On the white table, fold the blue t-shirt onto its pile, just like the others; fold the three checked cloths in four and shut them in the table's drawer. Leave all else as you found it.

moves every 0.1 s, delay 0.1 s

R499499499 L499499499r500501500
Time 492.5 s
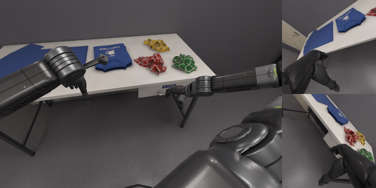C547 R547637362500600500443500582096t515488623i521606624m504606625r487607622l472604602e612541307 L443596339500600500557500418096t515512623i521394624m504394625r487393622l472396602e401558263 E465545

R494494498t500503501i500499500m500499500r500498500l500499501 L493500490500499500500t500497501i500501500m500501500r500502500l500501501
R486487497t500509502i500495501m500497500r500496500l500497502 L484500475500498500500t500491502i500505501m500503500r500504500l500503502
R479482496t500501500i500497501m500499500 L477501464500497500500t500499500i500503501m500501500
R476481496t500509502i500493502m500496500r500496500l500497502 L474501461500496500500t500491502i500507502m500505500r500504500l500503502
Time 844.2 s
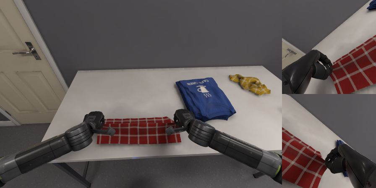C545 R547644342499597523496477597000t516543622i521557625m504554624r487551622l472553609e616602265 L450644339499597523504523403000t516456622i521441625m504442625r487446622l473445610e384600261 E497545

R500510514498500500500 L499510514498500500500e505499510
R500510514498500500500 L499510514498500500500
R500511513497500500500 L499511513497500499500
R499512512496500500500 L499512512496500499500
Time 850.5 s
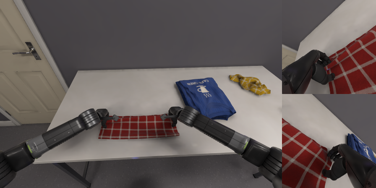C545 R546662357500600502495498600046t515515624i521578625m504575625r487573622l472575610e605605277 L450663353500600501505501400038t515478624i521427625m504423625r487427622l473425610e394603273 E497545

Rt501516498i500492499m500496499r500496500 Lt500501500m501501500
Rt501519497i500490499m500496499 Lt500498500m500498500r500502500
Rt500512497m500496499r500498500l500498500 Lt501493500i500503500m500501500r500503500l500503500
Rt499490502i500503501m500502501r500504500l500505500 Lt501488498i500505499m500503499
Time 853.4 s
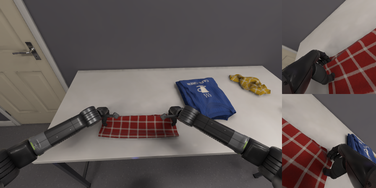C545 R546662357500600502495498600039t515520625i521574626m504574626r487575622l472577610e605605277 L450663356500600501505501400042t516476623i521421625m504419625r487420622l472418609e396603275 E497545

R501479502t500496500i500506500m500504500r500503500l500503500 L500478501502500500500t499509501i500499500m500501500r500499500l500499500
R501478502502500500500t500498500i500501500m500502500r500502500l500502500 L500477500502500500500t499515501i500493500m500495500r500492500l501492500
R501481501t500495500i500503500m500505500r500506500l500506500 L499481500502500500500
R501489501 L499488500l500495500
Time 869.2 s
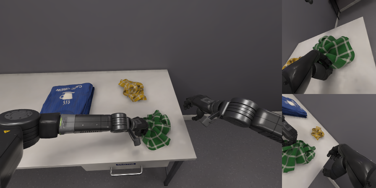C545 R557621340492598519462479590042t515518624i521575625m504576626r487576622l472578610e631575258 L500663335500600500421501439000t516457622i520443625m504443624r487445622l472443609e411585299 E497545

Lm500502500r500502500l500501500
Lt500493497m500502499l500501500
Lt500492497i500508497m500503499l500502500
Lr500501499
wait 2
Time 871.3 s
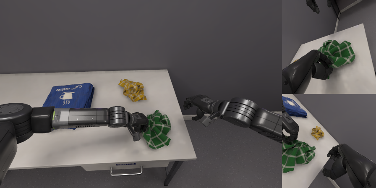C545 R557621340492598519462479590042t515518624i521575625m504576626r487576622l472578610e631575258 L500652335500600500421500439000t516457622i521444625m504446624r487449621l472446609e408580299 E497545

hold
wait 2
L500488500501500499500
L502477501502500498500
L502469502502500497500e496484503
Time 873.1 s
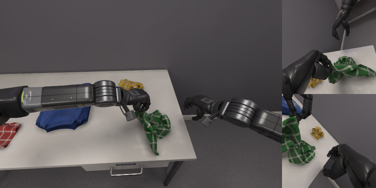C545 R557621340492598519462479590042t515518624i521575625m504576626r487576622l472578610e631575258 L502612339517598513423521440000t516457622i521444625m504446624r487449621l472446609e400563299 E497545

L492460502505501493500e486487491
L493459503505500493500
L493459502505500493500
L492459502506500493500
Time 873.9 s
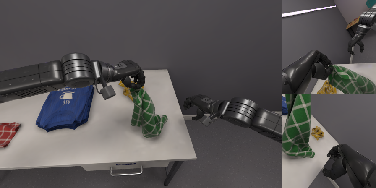C545 R557621340492598519462479590042t515518624i521575625m504576626r487576622l472578610e631575258 L498579342535590527429544445000t516457622i521444625m504446624r487449621l472446609e389553291 E497545

L490461501506500493500e489489489
L489461501506500493500e488491488
L488460501506500492500e490491488
L488460500506500492500
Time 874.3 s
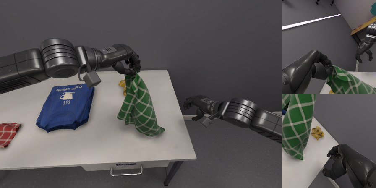C545 R557621340492598519462479590042t515518624i521575625m504576626r487576622l472578610e631575258 L494563343544583534434556449000t516457622i521444625m504446624r487449621l472446609e385550287 E497545

L489461500506500492500
L489461500506500492500
L489461501506500492500
L489461500506500492500
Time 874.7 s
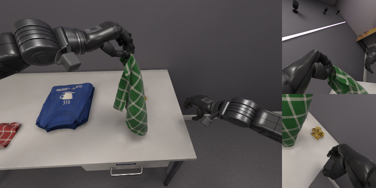C545 R557621340492598519462479590042t515518624i521575625m504576626r487576622l472578610e632575258 L490547344553574541441567455000t516457622i521444625m504446624r487449621l472446609e381546282 E497545

L489464500505500493500
L493476500504500496500
hold
hold
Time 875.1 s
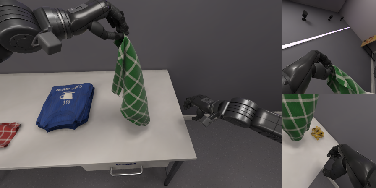C545 R557621340492598519462479590042t515518624i521575625m504576626r487576622l472578610e632575258 L487535345558567546447574459000t516457622i521444625m504446624r487449621l472446609e379544280 E497545

hold
hold
hold
hold
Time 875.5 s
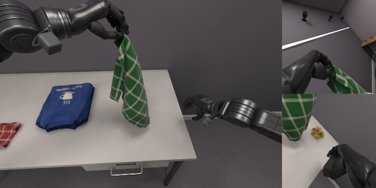C545 R557621340492598519462479590042t515518624i521575625m504576626r487576622l472578610e632575258 L487535345558567546447574459000t516457622i521444625m504446624r487449621l472446609e379544280 E497545

hold
hold
hold
hold
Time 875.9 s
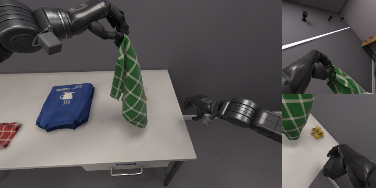C545 R557621340492598519462479590042t515518624i521575625m504576626r487576622l472578610e632575258 L487535345558567546447574459000t516457622i521444625m504446624r487449621l472446609e379544280 E497545

hold
hold
hold
hold
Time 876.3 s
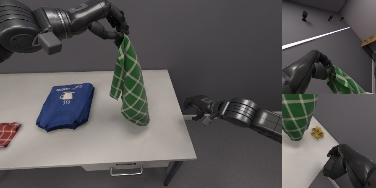C545 R557621340492598519462479590042t515518624i521575625m504576626r487576622l472578610e632575258 L487535345558567546447574459000t516457622i521444625m504446624r487449621l472446609e379544280 E497545

hold
hold
hold
hold
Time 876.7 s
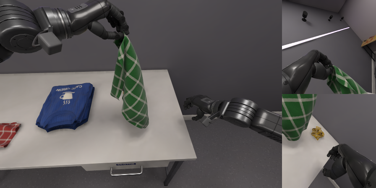C545 R557621340492598519462479590042t515518624i521575625m504576626r487576622l472578610e632575258 L487535345558567546447574459000t516457622i521444625m504446624r487449621l472446609e379544280 E497545

hold
hold
hold
hold
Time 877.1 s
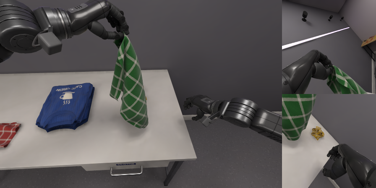C545 R557621340492598519462479590042t515518624i521575625m504576626r487576622l472578610e632575258 L487535345558567546447574459000t516457622i521444625m504446624r487449621l472446609e379544280 E497545

hold
hold
hold
hold
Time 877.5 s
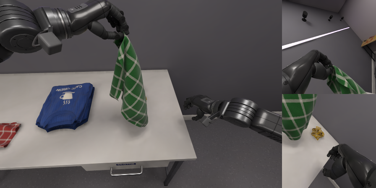C545 R557621340492598519462479590042t515518624i521575625m504576626r487576622l472578610e632575258 L487535345558567546447574459000t516457622i521444625m504446624r487449621l472446609e379544280 E497545

hold
hold
hold
hold
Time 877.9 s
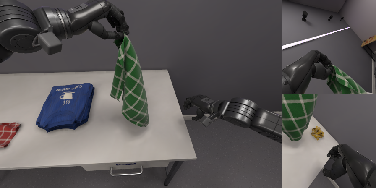C545 R557621340492598519462479590042t515518624i521575625m504576626r487576622l472578610e632575258 L487535345558567546447574459000t516457622i521444625m504446624r487449621l472446609e379544280 E497545

hold
hold
hold
hold
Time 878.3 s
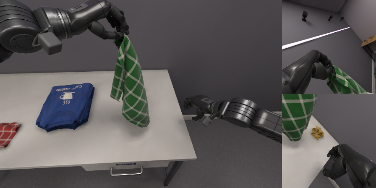C545 R557621340492598519462479590042t515518624i521575625m504576626r487576622l472578610e632575258 L487535345558567546447574459000t516457622i521444625m504446624r487449621l472446609e379544280 E497545

hold
hold
hold
hold
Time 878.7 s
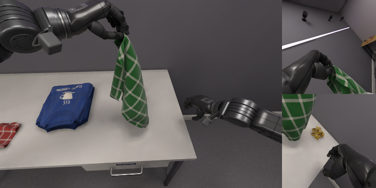C545 R557621340492598519462479590042t515518624i521575625m504576626r487576622l472578610e632575258 L487535345558567546447574459000t516457622i521444625m504446624r487449621l472446609e379544280 E497545

hold
hold
hold
hold
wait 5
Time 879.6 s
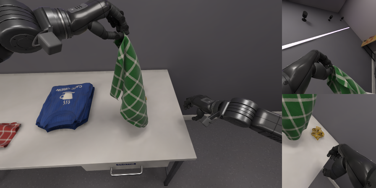C545 R557621340492598519462479590042t515518624i521575625m504576626r487576622l472578610e632575258 L487535345558567546447574459000t516457622i521444625m504446624r487449621l472446609e379544280 E497545

hold
hold
hold
hold
hold
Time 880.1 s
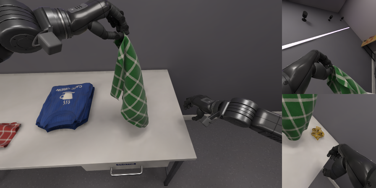C545 R557621340492598519462479590042t515518624i521575625m504576626r487576622l472578610e632575258 L487535345558567546447574459000t516457622i521444625m504446624r487449621l472446609e379544280 E497545

hold
hold
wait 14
R494495497499502506500 L498499501500497500500
R489490495499504511500 L497499503500493500500e501499501
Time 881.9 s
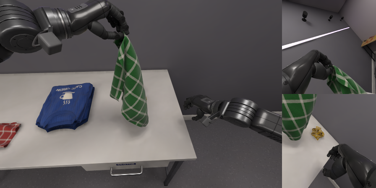C545 R557621340492598519462479590042t515518624i521575625m504576626r487576622l472578610e632575258 L487535345558567546447574459000t516457622i521444625m504446624r487449621l472446609e379544280 E497545

R486488494499506514500 L497499504500490500500
R486488494499506514500 L497499504500490499500
R486489494498505514500 L497499504500490499500
R486489494498505515500 L496499505500490500500
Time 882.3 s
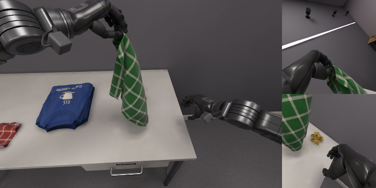C545 R551616338474595519474474593042t515518624i521575625m504576626r487576622l472578610e632575257 L486535347552567553453574452000t516457622i521444625m504446624r487449621l472446609e380545281 E497545

R486489495498506515500 L497499505500490500500
R486489494499506515500 L497499505500490500500
R486489494499505514500 L497499504500491500500
R486489494499505514500 L496499504500490500500
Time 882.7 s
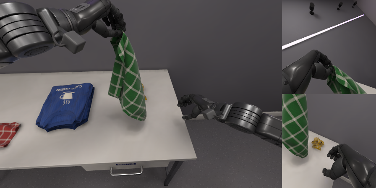C545 R545612335457588520487472595042t515518624i521575625m504576626r487576622l472578610e632576255 L484535349544567559460574446000t516457622i521444625m504446624r487449621l472446609e382546283 E497545

R486489494498505514500 L497499504500490500500
R485489494498506514500 L497499505500490500500
R485490494499506514500 L497499505500491500500
R485490494499506515500 L497499505501490500500
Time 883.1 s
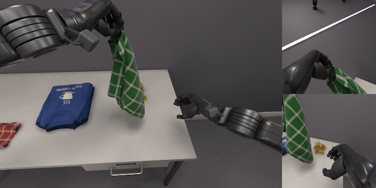C545 R539607333442578522500473596042t515518624i521575625m504576626r487576622l472578610e631579254 L483535352536567565468574441000t516457622i521444625m504446624r487449621l472446609e384546286 E497545

R484490495499505515500 L497499504501490500500e508493507
R482491496498505514500 L496499504500490500500e509492507
R479492498498505514500 L496499504500489500500
R476493499499506514500 L496500505500488500500
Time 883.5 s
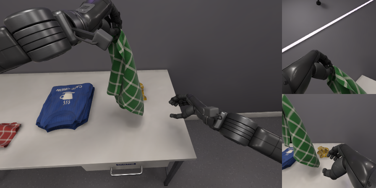C545 R532604332429566525512477596042t515518624i521575625m504576626r487576622l472578610e628587253 L481535354527567569476574437000t516457622i521444625m504446624r487449621l472446609e387544289 E497545

R475494500499506514500 L496499505500488500500
R474494500499506514500e472539503 L495499505500488501500
R474494501498505514500 L495499504500488501500
R473494500498505515500 L496499504500488500500
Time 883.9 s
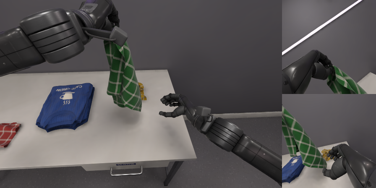C545 R521601332419551530524482595042t515518624i521575625m504576626r487576622l472578610e619603253 L479535357514567573487574434000t516457622i521444625m504446624r487449621l472446609e392543293 E497545

R474495500498506515500 L496499505500488500500
R474495500499506514500 L496499505500489500500
R473494500499506514500 L496499504500489500500
R473494500499505514500 L495499504500488500500
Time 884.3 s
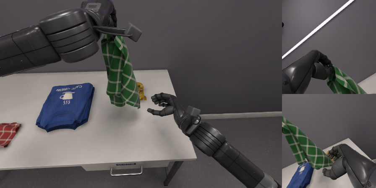C545 R511598333413534536535490593042t515518624i521575625m504576626r487576622l472578610e604618253 L477535359503567574498574433000t516457622i521444625m504446624r487449621l472446609e398541297 E497545

R474494500499505514500e455526492 L496499504500488500500
R476495500499505513500e457521491 L497499504500489500500
R484496499499504509500 L498499503500493500500
hold
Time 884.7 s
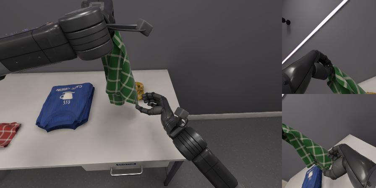C545 R500595334411518542542499591042t515518624i521575625m504576626r487576622l472578610e586629249 L476535361491567574508574433000t516457622i521444625m504446624r487449621l472446609e404539301 E497545

hold
hold
hold
R500499500
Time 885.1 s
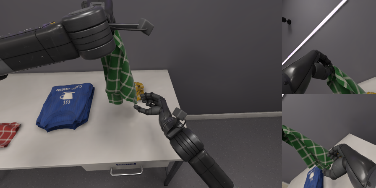C545 R500595334411517542543500590042t515518624i521575625m504576626r487576622l472578610e582630248 L475535361490567573509574433000t516457622i521444625m504446624r487449621l472446609e405539301 E497545

hold
hold
hold
hold
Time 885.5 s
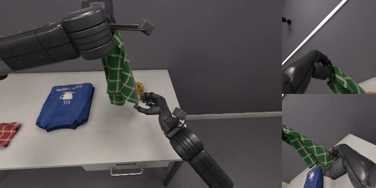C545 R500595334411517542543500590042t515518624i521575625m504576626r487576622l472578610e582630249 L475535361490567573509574433000t516457622i521444625m504446624r487449621l472446609e405539301 E497545

hold
hold
hold
hold
